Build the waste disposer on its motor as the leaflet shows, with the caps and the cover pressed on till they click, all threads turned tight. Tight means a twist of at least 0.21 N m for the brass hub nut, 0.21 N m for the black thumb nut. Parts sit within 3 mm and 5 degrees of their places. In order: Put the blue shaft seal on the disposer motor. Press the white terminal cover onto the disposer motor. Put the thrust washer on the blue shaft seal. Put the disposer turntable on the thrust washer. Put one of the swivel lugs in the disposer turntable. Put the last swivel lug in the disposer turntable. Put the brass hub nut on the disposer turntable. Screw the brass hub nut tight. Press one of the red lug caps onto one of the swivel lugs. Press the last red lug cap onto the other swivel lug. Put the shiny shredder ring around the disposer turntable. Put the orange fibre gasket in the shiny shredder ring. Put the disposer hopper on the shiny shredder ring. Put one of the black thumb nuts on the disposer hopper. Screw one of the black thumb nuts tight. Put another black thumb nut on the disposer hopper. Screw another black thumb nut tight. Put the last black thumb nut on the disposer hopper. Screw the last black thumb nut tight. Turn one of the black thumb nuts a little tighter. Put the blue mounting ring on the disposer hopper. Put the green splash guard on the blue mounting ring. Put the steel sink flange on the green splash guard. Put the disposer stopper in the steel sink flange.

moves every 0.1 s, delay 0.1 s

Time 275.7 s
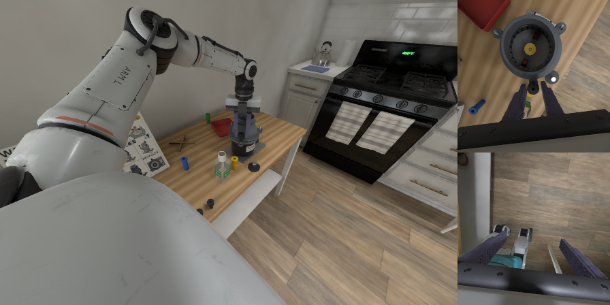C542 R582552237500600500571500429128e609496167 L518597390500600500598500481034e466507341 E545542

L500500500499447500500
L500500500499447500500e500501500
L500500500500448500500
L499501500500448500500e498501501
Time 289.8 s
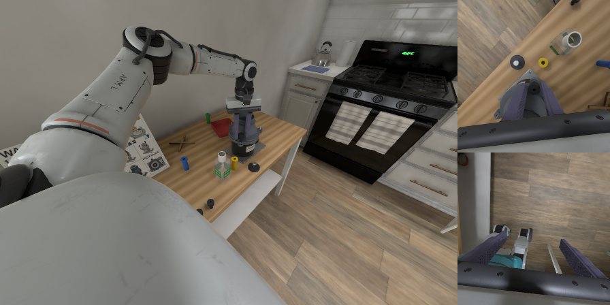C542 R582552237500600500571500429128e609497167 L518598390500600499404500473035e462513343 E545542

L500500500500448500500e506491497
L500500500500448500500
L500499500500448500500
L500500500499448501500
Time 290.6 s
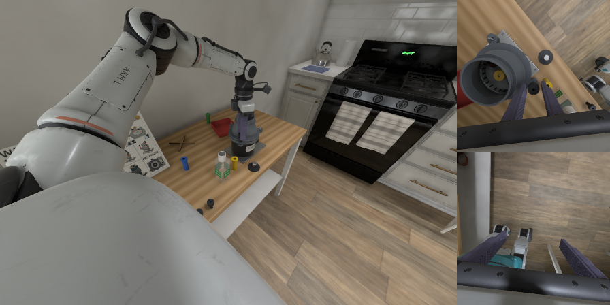C542 R582552237500600500571500429128e609496167 L518598390501600500530500405035e466507341 E545542

L500500500499448500500e500501501
L500500500499448500500
L499501500500448500500e499501501
L500500500500448500500
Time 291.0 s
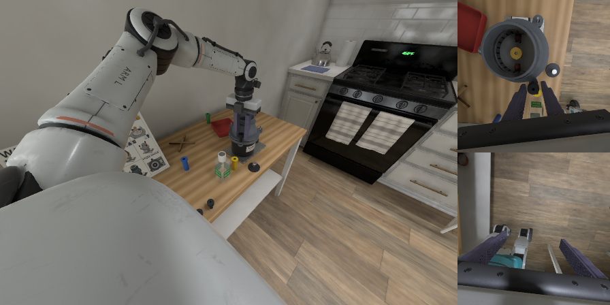C542 R582552237500600500571500429128e609496167 L518598390500600500589499455035e466507341 E545542

L500500500499447500500e500501500
L500500500499448500500e500502501
L500500500500448500500
L500500500500448500500e499500500
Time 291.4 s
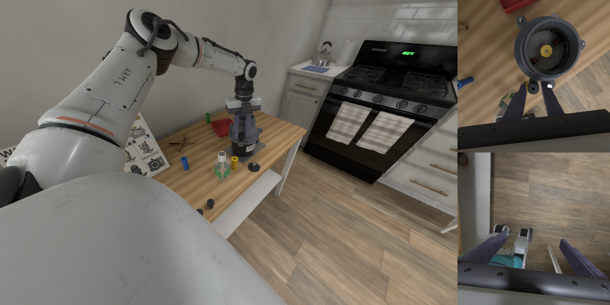C542 R582552237500600500571500429128e609496167 L518598390501600499595500532035e466508341 E545542

L500499500500448500500
L499500500500448500500e498502501
L500500500500448500500
L500500500499448500500e500502501
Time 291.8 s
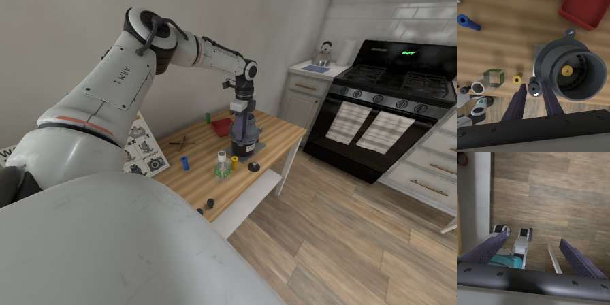C542 R582552237500600500571500429128e609496167 L518597390500600500552500586035e466507341 E545542

L501499500499448500500
L500501500500451500500
L500500500500470500500
L500500499500490500500
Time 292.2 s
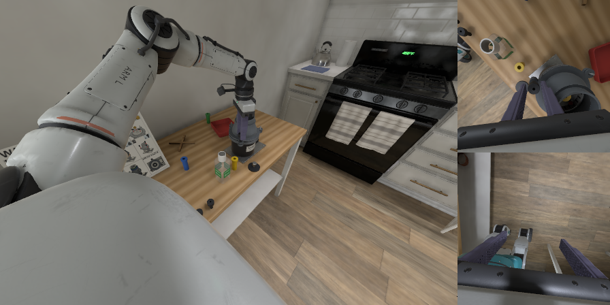C542 R582552237500600500571500429128e609496167 L518598390500600499476501597035e467507341 E545542

L500500500
hold
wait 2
L500500501500500500465
hold
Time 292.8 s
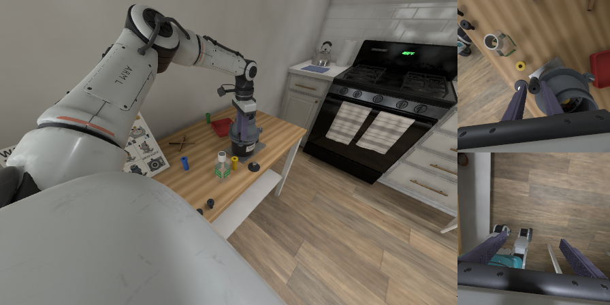C542 R582552237500600500571500429128e609496167 L518598390500600500468501595035e467506341 E545542

hold
hold
hold
L500500499
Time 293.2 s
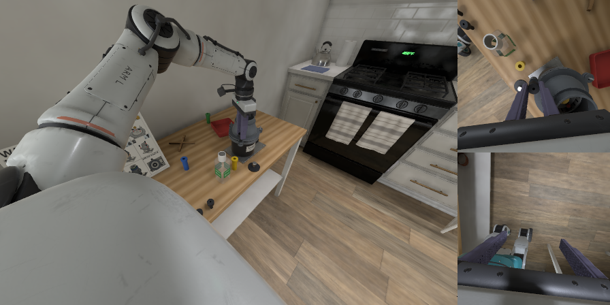C542 R582552237500600500571500429128e609496167 L518598390500600500468500595026e467506341 E545542

L500500499500512500500
L500500499500533500500
L500500499500547500500
L500500499500551500500
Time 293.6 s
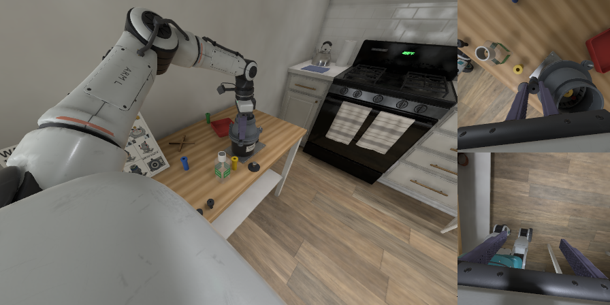C542 R582552237500600500571500429128e609496167 L518598390500600500500500600025e466507341 E545542

L500500499500552500500
L500500500500553500500
L500500500500552499500
L500500500500552499500
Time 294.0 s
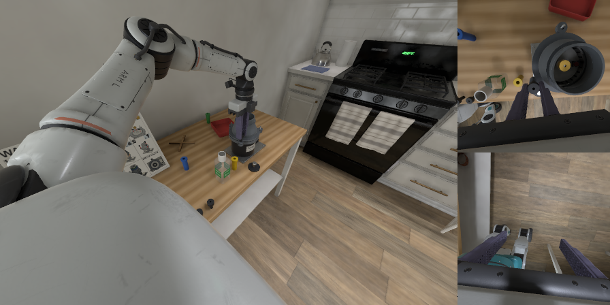C542 R582552237500600500571500429128e609496167 L518598390500600500572500569025e464510342 E545542

L500500500500552500500
L501500500500552500500
L501500500500552500500
L501500501500552499500
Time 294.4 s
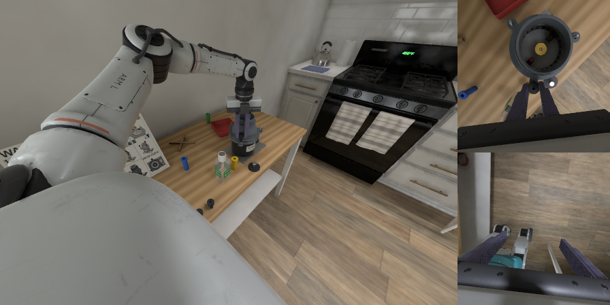C542 R582552237500600500571500429128e609496167 L518598390500600500600500497025e462512343 E545542

L501499501500552499500
L501499501500552499500
L502499500500552499500e501501501
L502499500500552499500
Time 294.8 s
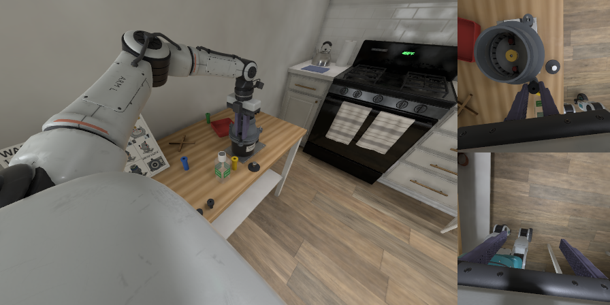C542 R582552237500600500571500429128e609496167 L518598390500600500568500427025e461515344 E545542

L502499500500553499500e501499500
L502499500500553499500
L502499500500552499500e502500501
L502499499500552499500
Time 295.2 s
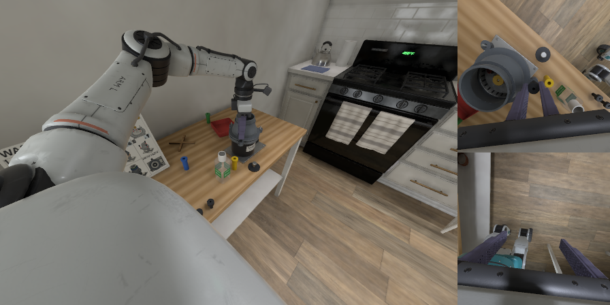C542 R582552237500600500571500429128e609496167 L518598390500600500494500400025e461514344 E545542

L502499499500552499500e500499500
L502499499500552499500
L502499499500552499500e501499500
L502499499500552499500
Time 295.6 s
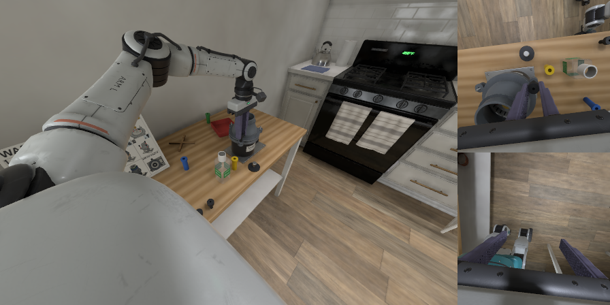C542 R582552237500600500571500429128e609496167 L518598390500600500432500427025e461515344 E545542

L502499498500553499500
L502499498500553499500e500499500
L501499498500552499500
L501499498500552499500e500498500
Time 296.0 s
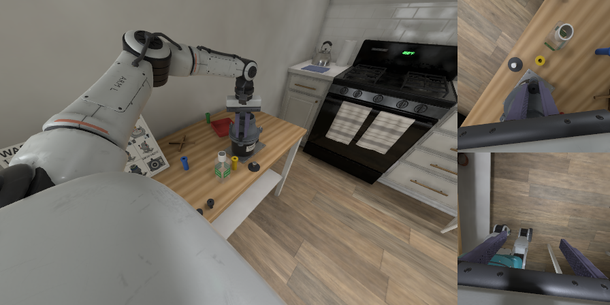C542 R582552237500600500571500429128e609496167 L518598390500600500400500508025e461514344 E545542

L501499498500540500500
L501499498500519500500
hold
hold
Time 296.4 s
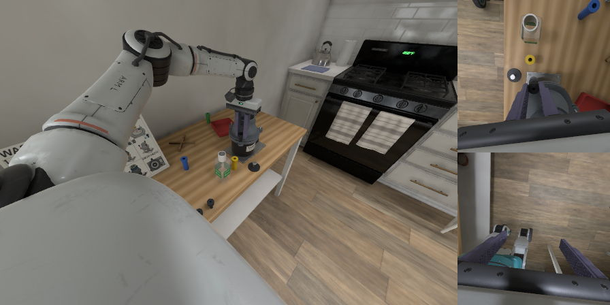C542 R582552237500600500571500429128e609496167 L518598390500600500415500552025e461514343 E545542

L500499498500500500510
hold
hold
hold
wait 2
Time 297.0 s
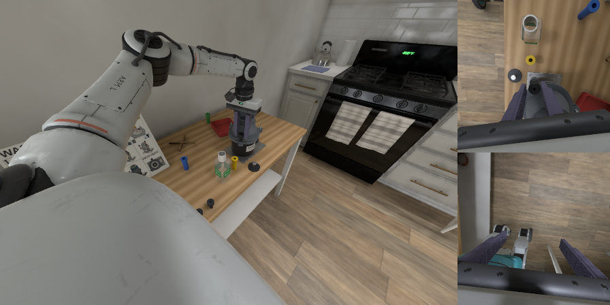C542 R582552237500600500571500429128e609496167 L518597390500600500415500553035e461514344 E545542

hold
hold
L500501500500496500500
L500501500500478500500
L500501500500459500500
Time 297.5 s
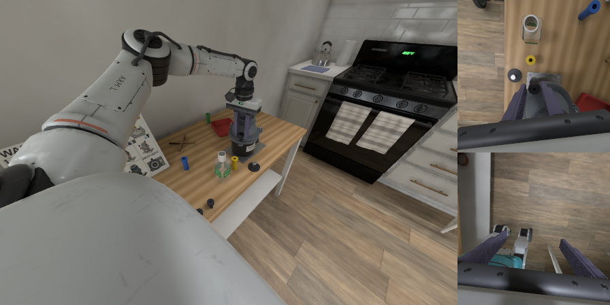C542 R582552237500600500571500429128e609496167 L518598390500600500414500550035e461514344 E545542

L500500500500451500500
L500499500499449500500
L501499500500449500500
L501500500500449500500
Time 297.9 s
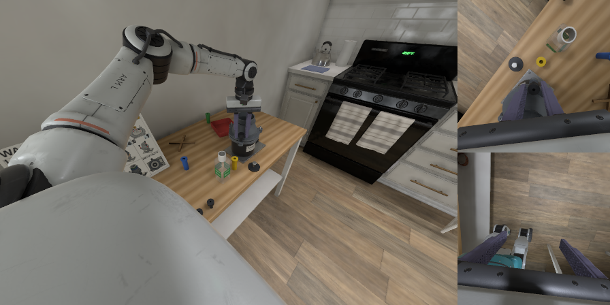C542 R582552237500600500571500429128e609496167 L518598390500600499401500484035e462513343 E545542

L500500500500449500500
L499500500500449500500e505491497
L500500500500449500500
L501500500500449500500
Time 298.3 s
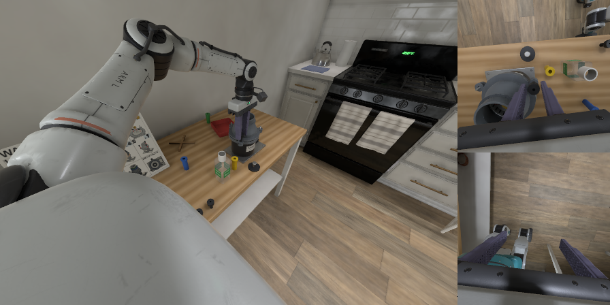C542 R582552237500600500571500429128e609496167 L518598390500600500442500419035e464510342 E545542

L500500500499449500500
L500500500500449500500
L500500500500449500500e501498499
L499500500499449500500
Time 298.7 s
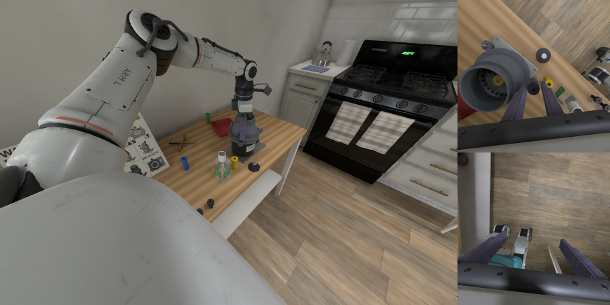C542 R582552237500600500571500429128e609496167 L519598390500600500516500401035e466507341 E545542

L499500500499449500500e499501501
L500500500500449500500
L500501500500449500500e500500500
L500500500500449500500
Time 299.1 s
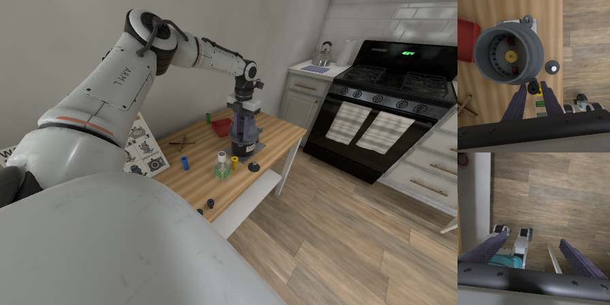C542 R582552237500600500571500429128e609497167 L518598390501600500581499441035e466507341 E545542

L500500500499449500500e500501500
L501499500499450500500e499503501
L500500500500449500500
L499500500500449500500e499499500
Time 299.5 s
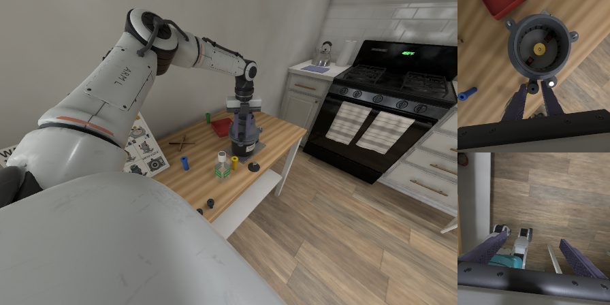C542 R582552237500600500571500429128e609496167 L519598390500600499599500515035e466508341 E545542

L500500500500449500500
L500500500500449500500e498502501
L500500500500449500500
L500500500499449500500e500501500
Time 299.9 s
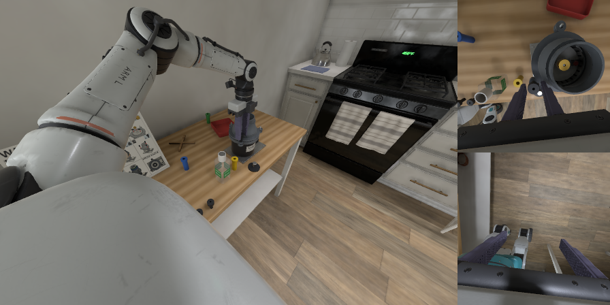C542 R582552237500600500571500429128e609496167 L518598390500600500567500574035e466507341 E545542

L500500500500449500500e500501501
L500500500500453500500
L500500500500471500500
L500500500500490500500
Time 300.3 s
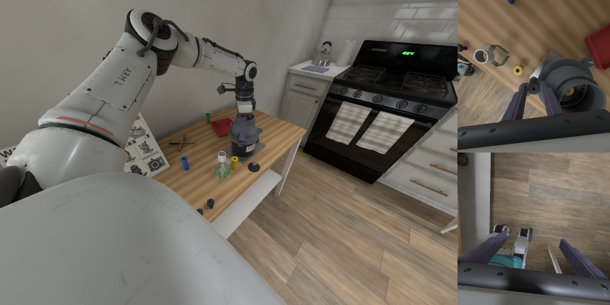C542 R582552237500600500571500429128e609497167 L518598390500600500488500599035e466507341 E545542

hold
hold
L500500500500500500465
hold
hold
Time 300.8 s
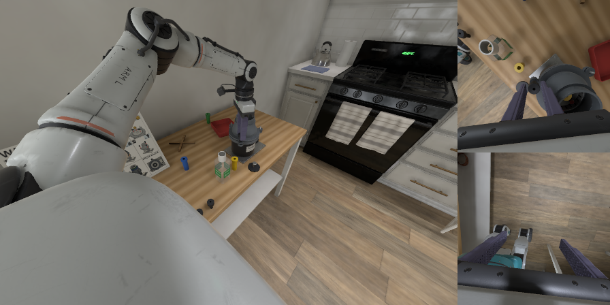C542 R582552237500600500571500429128e609497167 L518598390500600500479500598035e467507341 E545542

hold
hold
hold
L500500499500504500500
L500500499500523500500
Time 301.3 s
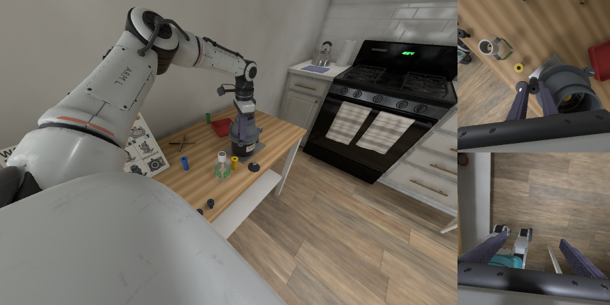C542 R582552237500600500571500429128e609497167 L518598390500600500479500598025e467507341 E545542

L500500499500544500500
L500500499500553500500
L500500499500555500500
L500499500500555500500
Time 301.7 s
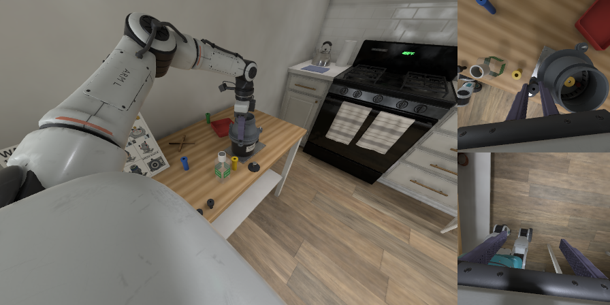C542 R582552237500600500571500429128e609497167 L518598390500600500533500594025e465509342 E545542

L500499500500554500500
L501499500500554500500
L501499500500554500500
L501499500500554499500
